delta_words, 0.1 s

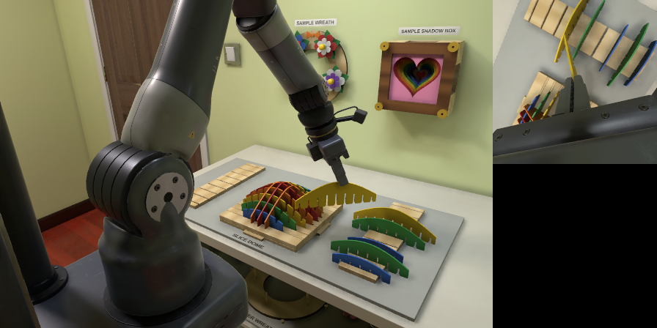R 205 364 763, 37 93 3, 9 0 -100, 2. Base. Camera 518, -2 38 92, 100 5 0

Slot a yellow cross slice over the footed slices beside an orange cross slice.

R left 18 up 4 away 15 ccw 9 close 2 B500500500
